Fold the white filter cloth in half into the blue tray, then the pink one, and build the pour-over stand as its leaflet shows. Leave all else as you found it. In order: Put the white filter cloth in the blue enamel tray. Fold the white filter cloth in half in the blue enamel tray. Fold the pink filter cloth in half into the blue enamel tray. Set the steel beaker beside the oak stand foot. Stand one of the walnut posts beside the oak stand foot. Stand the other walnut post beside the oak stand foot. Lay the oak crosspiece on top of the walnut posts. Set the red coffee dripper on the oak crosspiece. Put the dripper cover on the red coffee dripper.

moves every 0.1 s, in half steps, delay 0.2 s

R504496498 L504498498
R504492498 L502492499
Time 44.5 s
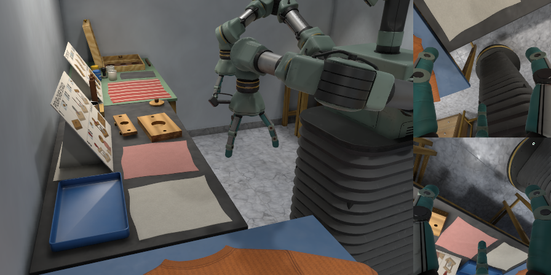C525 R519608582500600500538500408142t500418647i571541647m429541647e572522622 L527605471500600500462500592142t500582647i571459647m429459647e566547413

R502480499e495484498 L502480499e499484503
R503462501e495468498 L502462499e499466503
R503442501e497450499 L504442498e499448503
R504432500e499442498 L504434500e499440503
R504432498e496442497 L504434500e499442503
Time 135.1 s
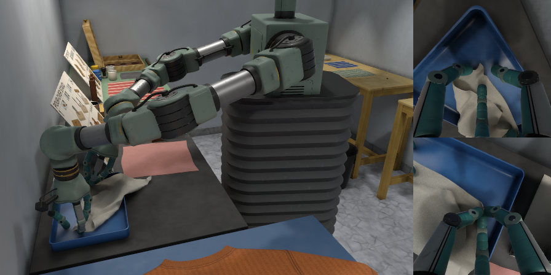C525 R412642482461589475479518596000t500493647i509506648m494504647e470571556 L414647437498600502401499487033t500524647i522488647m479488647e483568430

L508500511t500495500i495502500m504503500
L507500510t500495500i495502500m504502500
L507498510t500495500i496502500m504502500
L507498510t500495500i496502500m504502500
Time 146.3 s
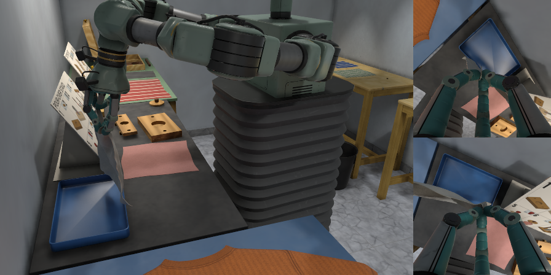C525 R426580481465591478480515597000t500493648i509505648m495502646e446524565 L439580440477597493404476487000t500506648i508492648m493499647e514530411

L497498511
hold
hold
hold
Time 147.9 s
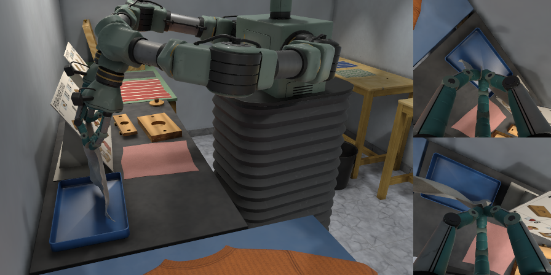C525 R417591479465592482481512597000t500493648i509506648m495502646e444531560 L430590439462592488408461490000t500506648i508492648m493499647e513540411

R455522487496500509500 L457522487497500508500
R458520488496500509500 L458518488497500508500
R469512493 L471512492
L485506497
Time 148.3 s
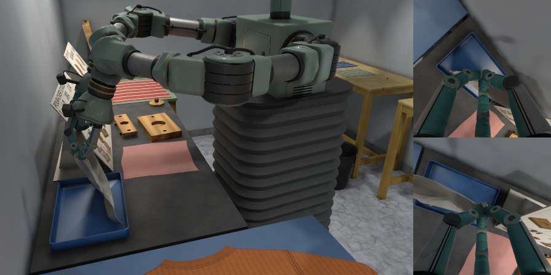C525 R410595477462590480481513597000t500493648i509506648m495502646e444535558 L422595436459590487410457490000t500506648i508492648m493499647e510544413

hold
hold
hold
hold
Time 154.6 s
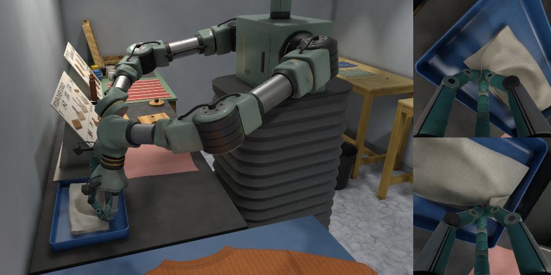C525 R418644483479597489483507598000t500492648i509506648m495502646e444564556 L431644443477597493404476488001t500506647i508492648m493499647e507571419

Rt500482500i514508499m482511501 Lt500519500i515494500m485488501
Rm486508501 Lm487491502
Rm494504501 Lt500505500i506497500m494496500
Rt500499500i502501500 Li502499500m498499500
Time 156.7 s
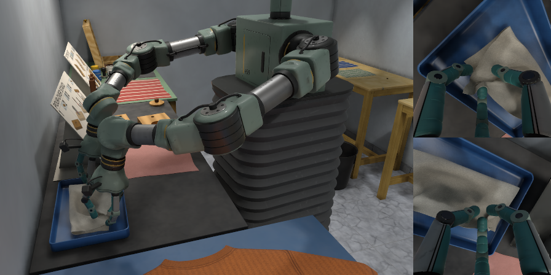C525 R410640476477596488482508598011t500489647i513508646m489507647e447563548 L431644442477597493404476488036t500526646i523487647m477487646e508571418

R491528491t500502499i498499499m503499499 L502498499
R496528497t500506497i493496496m508495495
R498520501t500500501i498499500m500499500
Rt500498501m498501501 L503496501
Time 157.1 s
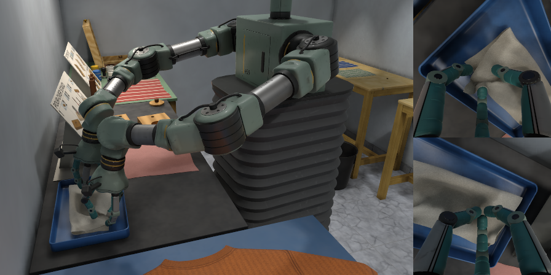C525 R408644474476596488482508598002t500492645i509505645m493504645e449566544 L431645441477597493404476488036t500526646i523487647m477487646e508571418

Ri501500502
hold
hold
R511496512 L503498494
R517498523 L506498486
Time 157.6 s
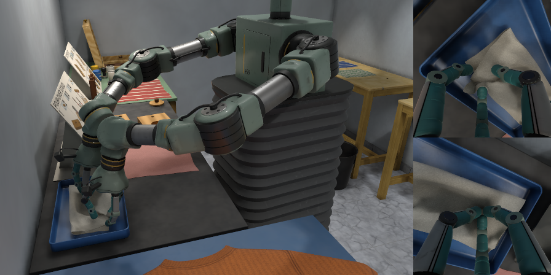C525 R408645474476596487482508598004t500490646i509505647m491505646e449567543 L431644441477597493404476488036t500526646i523487647m477487646e508571418

R522498534499500498500 L509496479
R524498537501500497500 L513494482
R526498536 L518492491
R526498536 L521490501
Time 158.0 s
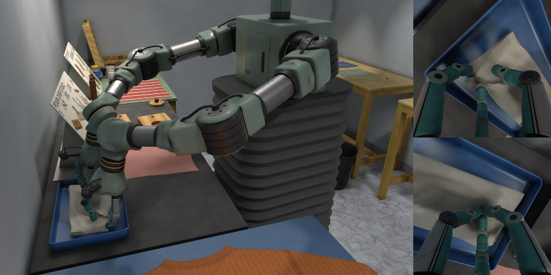C525 R410645478476596487482509598004t500490646i509505647m491505646e447566549 L432644438477597493404476488036t500526646i523487647m477487646e510571416

R526498536501500497500 L522486507
R526498536 L519480510
R526498536501500497500 L514476509
R527496533501500497500 L509472504
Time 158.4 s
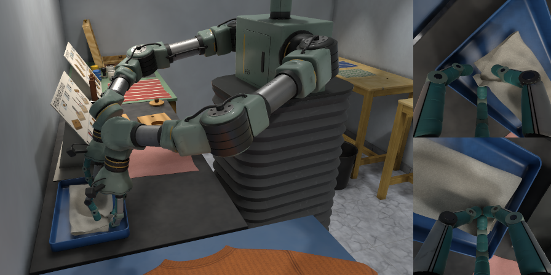C525 R414646483477597488482508598004t500490646i509505647m491505646e445565555 L435643439477597493404476488036t500526646i523487647m477487646e512570414

R526488527503500496500 L506472503
R523478522503500496500 L505470502
R521468514503500496500 L506470503
R518462509503500496500 L506470503
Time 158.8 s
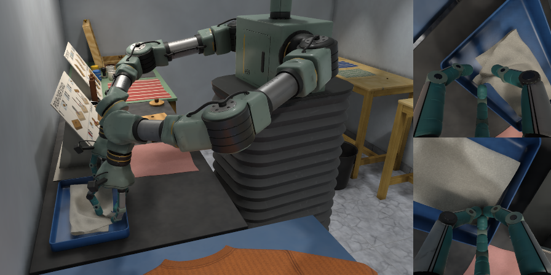C525 R418645488479597489482507598004t500490646i509505647m491505646e443563560 L436639439477597493404476488036t500526646i523487647m477487646e512567413

R515460503502500495500e498488501 L506470503
R514462502e498486501 L506472503
R510472502e499492498 L504480503
Re500496496
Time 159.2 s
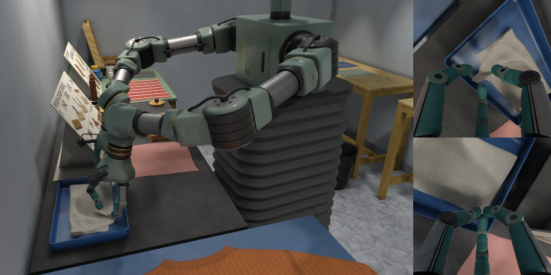C525 R421639489481598490483507598004t500490646i509505647m491505646e443560561 L437634439477597493404476488036t500526646i523487647m477487646e512564412

hold
hold
hold
L503496501
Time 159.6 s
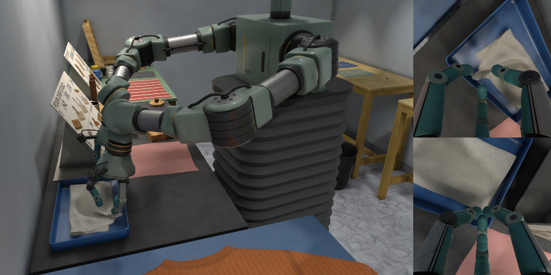C525 R421637489481598490483507598004t500490646i509505647m491505646e442559562 L437633439477597493404476488036t500526646i523487647m477487646e513563412

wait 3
L503496501
hold
hold
L498500514502500495500t500495500i496502500m504502500
L493506526502500490500
L488510538504500487500t500495500i495502500m504502500
L486512541504502487500t500495500i495503500m504502500
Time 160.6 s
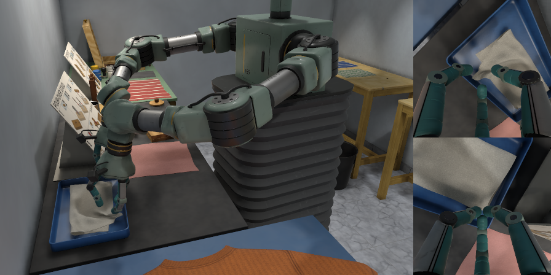C525 R421637489481598490483507598004t500490646i509505647m491505646e442559562 L437633440478597493403477488032t500523646i521488647m479488646e511563413

L488512542506500486500t500495500i495503500m504502500
L490514541504500487500t500495500i495503500m504502500
L489516540504500487500t500495500i495503500m504503500
L490520537504500487500t500495500i495503500m504503500
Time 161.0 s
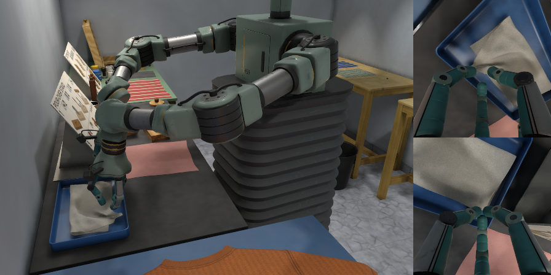C525 R421637489481598490483507598004t500490646i509505647m491505646e442559562 L435636446486599496402486488020t500517646i515491647m484490646e505564419

L492526531503500489500t500495500i495503500m504503500
L495532525503500492500m504502500
L498534517t500499499i497502498m502501499
R503496501 L500534513501500497500t500495498i492504496m507504497
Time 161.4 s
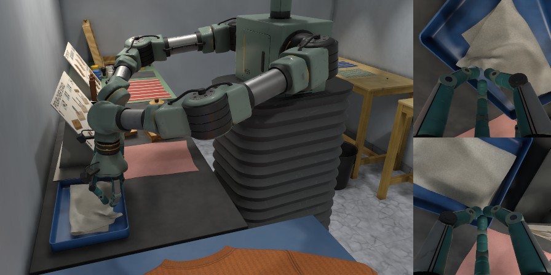C525 R421637489481598490483507598004t500490646i509505647m491505646e442559562 L433640452493600498401493487008t500511646i510494647m488493647e500566426

L502522508t500500501i501500500m502501500
Lt500501501i502499501
hold
L503498501
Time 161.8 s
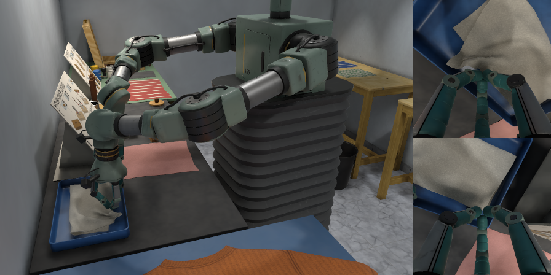C525 R421637489481598490483507598004t500490646i509505647m491505646e442559562 L433645454495600499401495487002t500509646i507496646m492495646e499569428

hold
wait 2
L505498488
L508498476
L510498463
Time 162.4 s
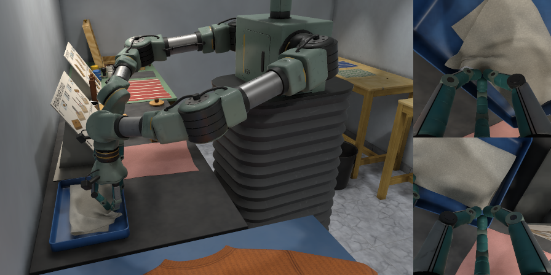C525 R421637489481598490483507598004t500490646i509505647m491505646e442559562 L433645454495600499401495487004t500510647i508495646m491495646e499569428

L511498460
L510498459499500498500
L511498460
L511498460
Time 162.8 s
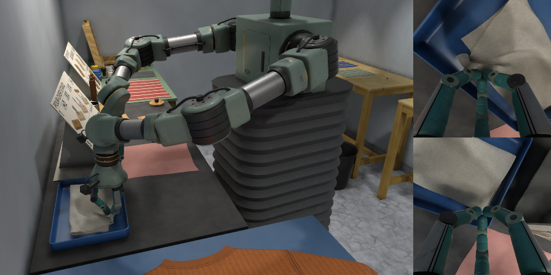C525 R421637489481598490483507598004t500490646i509505647m491505646e442559562 L434646448495600499401495487004t500510647i508495646m491495646e502569425

L510500459
L510498459
L509494461
L508478469
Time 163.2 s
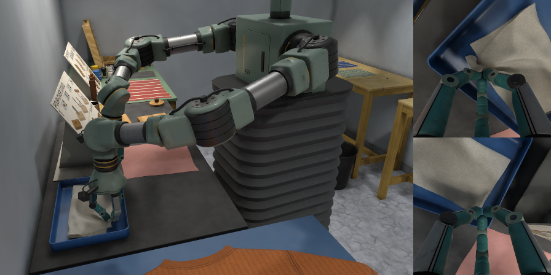C525 R421637489481598490483507598004t500490646i509505647m491505646e442559562 L435646441496600498401496488004t500510647i508495646m491495646e504569422

L506460477
L503442485
L502438487499500503500
L501452493
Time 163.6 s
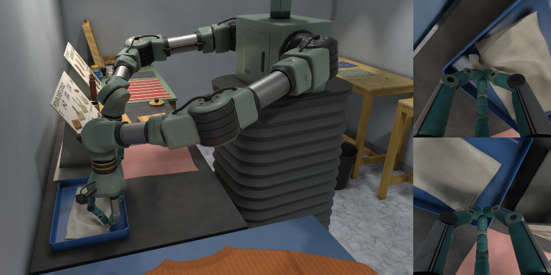C525 R421637489481598490483507598004t500490646i509505647m491505646e442559562 L436641436496600498401496488004t500510647i508495646m491495646e505566419

hold
hold
L503496501
hold
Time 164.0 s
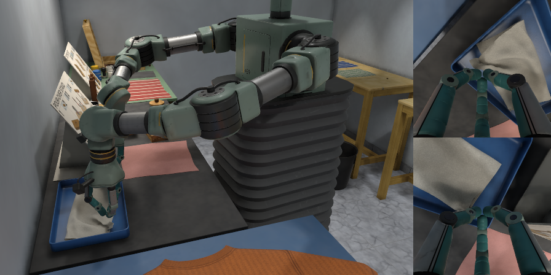C525 R421637489481598490483507598004t500490646i509505647m491505646e442559562 L436636435495600498401495488004t500510647i508495646m491495646e506562418

hold
R505470506500502500500t500491500i507504500m493504500 L505470509t500508500i508495500m493496500
R508444516499506498500t500483500i514508500m485508500 L508444520500504500500t500517500i515491500m485491500
R521428543499520494500t500477500i521512500m479512500 L515430555502508499500t500523500i521488500m479488500
R534436573497532490500t500480500i519511500m481511500 L526438593501514497500t500521500i519489501m481489501
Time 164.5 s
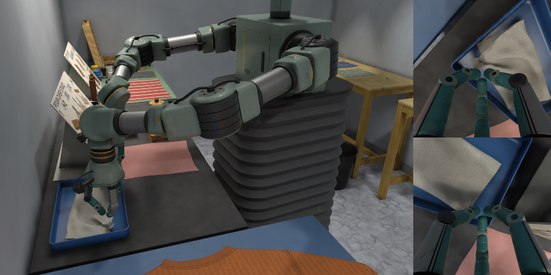C525 R422634489481598490484507598019t500481647i514508647m486508646e442557563 L436633436495600498401495488019t500518647i515491646m485492646e506560417

R545458598498544488500 L536460628501520497500m487493500
R550480612497550486500t500494500 L539482644501522497500
R550498616499554485500 L540500650501524497500e466512543
R551508615499554485500 L542510649503524496500m499499500e460524553
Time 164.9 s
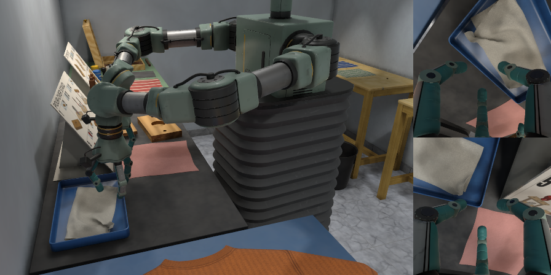C525 R428626502485599492505509599060t500462647i533519647m467519646e440552576 L441625453496600499400495497060t500539647i533481647m467481647e504556419

R553514614499554485500 L542516649503524496500
R553518614499554485500 L543520647503524496500
R553518614502554486500 L542522649501522497500
R552518613502554486500 L543522647501522497500
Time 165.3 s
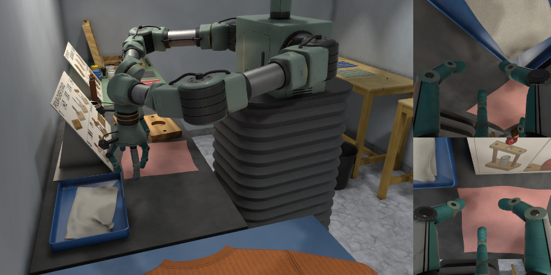C525 R436628521491599494535509593062t500461647i533519647m467519646e442555594 L447627477497600500401497511062t500539647i533481647m466481647e498559427

R552518608502552487500 L541520643501522497500
R549518603503550489500 L539518635504522498500
R544516588504542491500 L533516614504518498500
R534510568504534491500 L527512590504514498500
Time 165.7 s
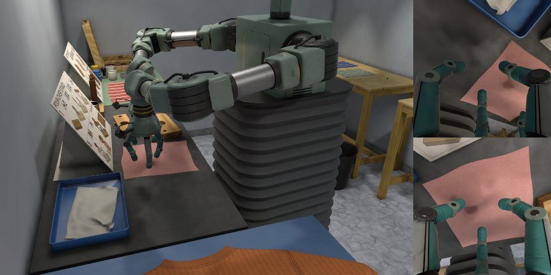C525 R444631539497600496562505578062t500461647i533519647m467519646e446559610 L453631501499600501403499523062t500539647i533481647m466481647e491562441

R521506541 L519506553502508499500
R512500519501510497500
hold
hold
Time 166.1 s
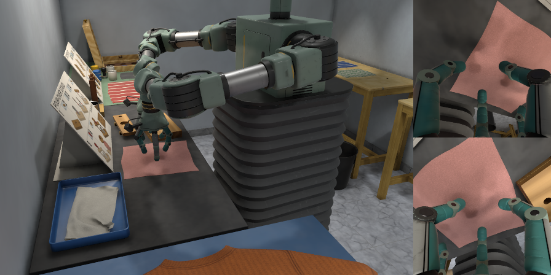C525 R448633549501600498573501568062t500461647i533519647m467519646e450560618 L457633513500600502404499529062t500539647i533481647m466481647e488564449

hold
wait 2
L502498499
R503498496
L501500497
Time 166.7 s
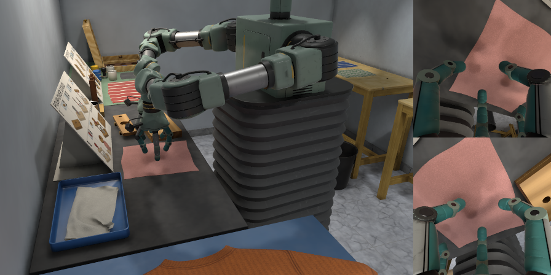C525 R448633549500600498573501568062t500461647i533519647m467519646e450560619 L457633513500600502404499529062t500539647i533481647m466481647e488565449

hold
hold
hold
L504522498
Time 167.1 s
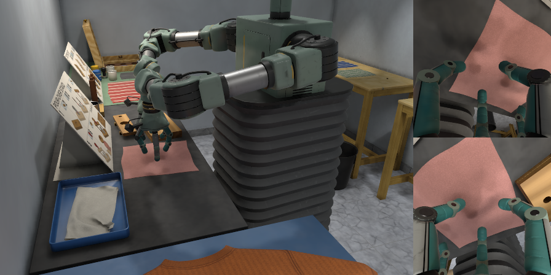C525 R448633548500600498573501568062t500461647i533519647m467519646e450560618 L456634513500600502404499529062t500539647i533481647m466481647e488565449

L504548495500502500500
L506564495
L503560494
L503550496
L503540496
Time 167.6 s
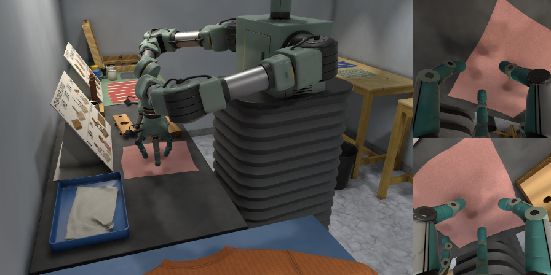C525 R448633548500600498573501568062t500461647i533519647m467519646e450560618 L457641512500600502405500530062t500539647i533481647m466481647e489570450

L504526498
L502512499499500503500
hold
hold
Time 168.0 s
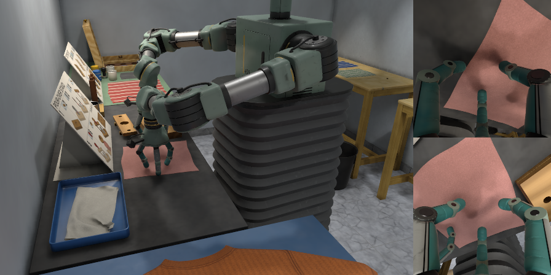C525 R448633548500600498573501568062t500461647i533519647m467519646e450560618 L457648512500600502405500530062t500539647i533481647m466481647e489574450

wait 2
L504498498
L504500498
hold
L503502501
hold
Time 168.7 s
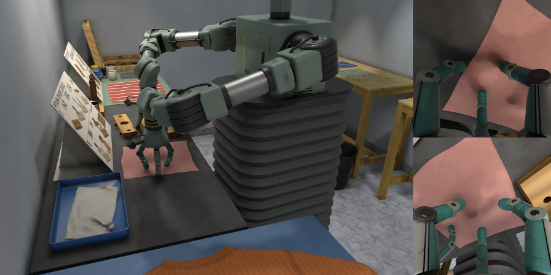C525 R448633548500600498573501568062t500461647i533519647m467519646e450560618 L457648512499600501405499530062t500539647i533481647m466481647e490574450

Li501500500
hold
hold
Lt500495500i496502500m504503500
L503500501
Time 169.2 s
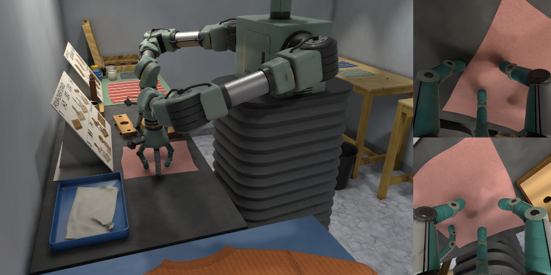C525 R448633548500600498573501568062t500461647i533519647m467519646e450560618 L457648512499600501405499530062t500539647i534480647m466480647e489574451

L502500504t500495500
Lt500495500i495502500m504503500
L500500504t500495500i495503500m504503500
Lt500495500m504503500
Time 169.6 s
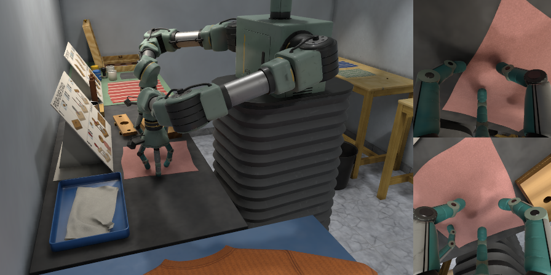C525 R448633548500600498573501568062t500461647i533519647m467519646e450560618 L457648512500600501405499530055t500533647i533481647m469482647e489574451

L501502506t500495500m505503500
Lt500495500i495503500m505503500
L501502506t500495500i495503500m505503500
Lt500495500i495503500m505504500
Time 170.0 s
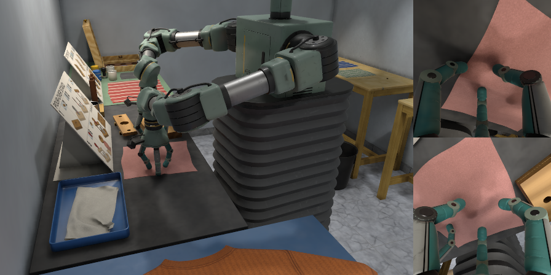C525 R448633548500600498573501568062t500461647i533519647m467519646e450560618 L457648513500600501405499530046t500526647i530483647m473483647e489574452

L500502504t500495500i494503499m505504499
L500502504t500495500m505504499
L501502506t500495500i494503499m505504499
Lt500495500i495503500m504504500
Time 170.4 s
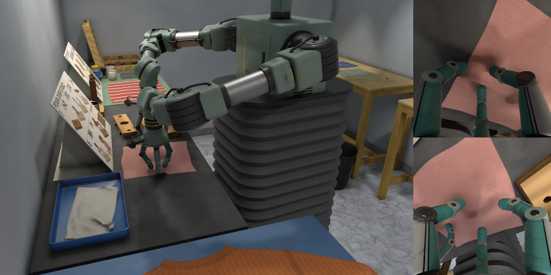C525 R448633548500600498573501568062t500461647i533519647m467519646e450560618 L456648513500600501405499530037t500520647i528484647m477486647e489574452

L500500504t500495500i496502500m504504500
L502500504t500495500i496502500m504504500
Lt500494500i495503500m504505500
Lt500494500i495503500m504505500
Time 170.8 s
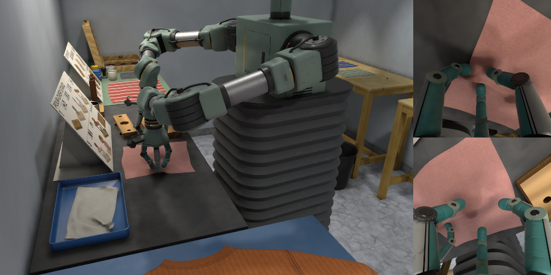C525 R448633548500600498573501568062t500461647i533519647m467519646e450560618 L456648514500600501405499530027t500514647i523487647m481486647e489574453

L500502500t500494500i495503500m504505500
Lt500494499i495503500m500503499
Lt500494499i495503500
Lt500494500i495503500
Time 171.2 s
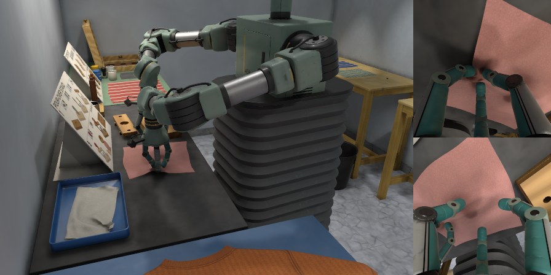C525 R448633548500600498573501568062t500461647i533519647m467519646e450560618 L456648515500600502405499530016t500508647i517490647m483487648e489574453

Lt500495500i495503500
Lt500496500i495504500
Lt500499499i494504499
Li494505499
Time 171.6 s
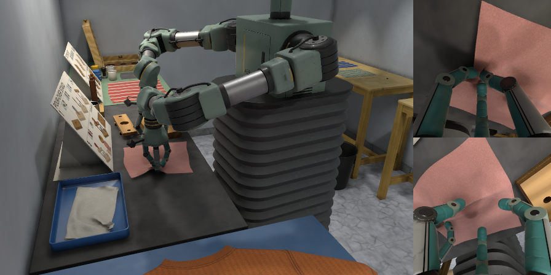C525 R448633548500600498573501568062t500461647i533519647m467519646e450560618 L456648515499600502405499530010t500503648i513491648m482489647e489574453

Li493505499
Lt500496498i495504497m503502499
Lt500491495i489506493m509505496
Lt500486493i484509490m514508493
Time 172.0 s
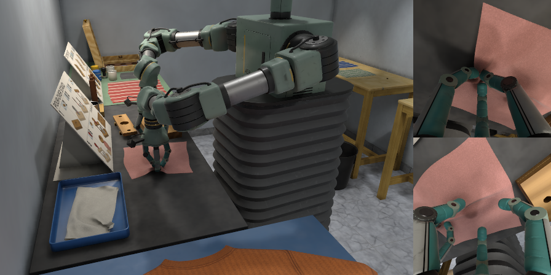C525 R448633548500600498573501568062t500461647i533519647m467519646e450560618 L456648514499600501405499530009t500504647i512493648m483490646e489574453

Lt500487492i483511489m513507493
Lt500488493m510506494
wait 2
L509500482
L514498461
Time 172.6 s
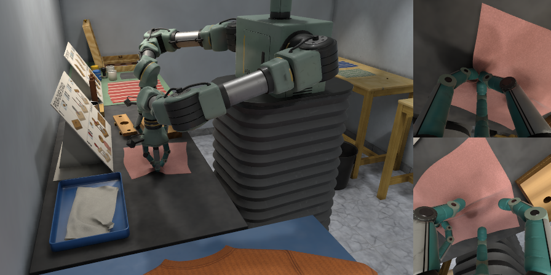C525 R448633548500600498573501568062t500461647i533519647m467519646e450560618 L456648514499600501405499530003t500501646i511492647m488492644e489574453

L516496444
L516496440
L513496457
hold
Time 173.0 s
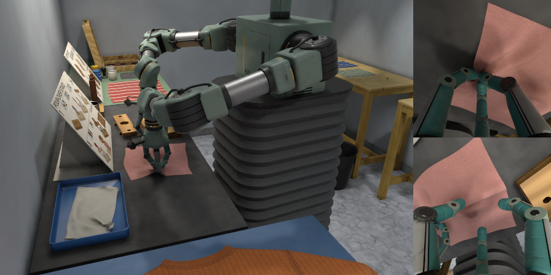C525 R448633549500600498573501568062t500461647i533519647m467519646e450560618 L457648509499600501405499530003t500501646i511492647m488492644e491573446

hold
L502496499
hold
hold
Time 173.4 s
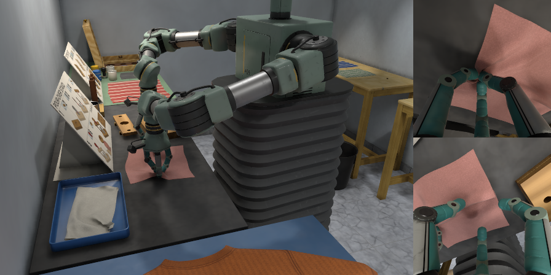C525 R448633548500600498573501568062t500461647i533519647m467519646e450560618 L458648505499600502405499530003t500501646i511492647m488492644e492573444

hold
R504524498
R504548498
R504566498
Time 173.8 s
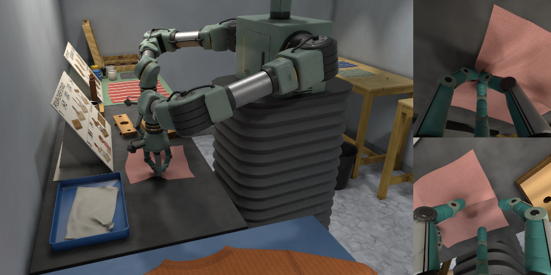C525 R448634548500600498573501568062t500461647i533519647m467519646e450560618 L458648505499600502405499530003t500501646i511492647m488492644e492573444

R504562498
R504552498
R504540500
R502524499
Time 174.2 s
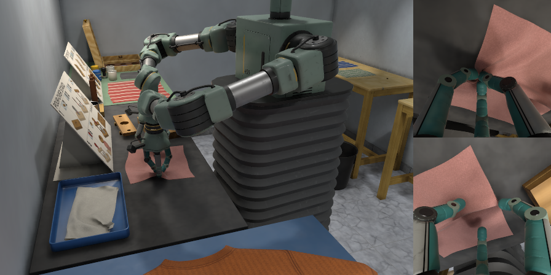C525 R449644548501600498573501568062t500461647i533519647m467519646e450567617 L458648505499600501405499530003t500501646i511492647m488492644e492573444

R502512499
hold
hold
hold
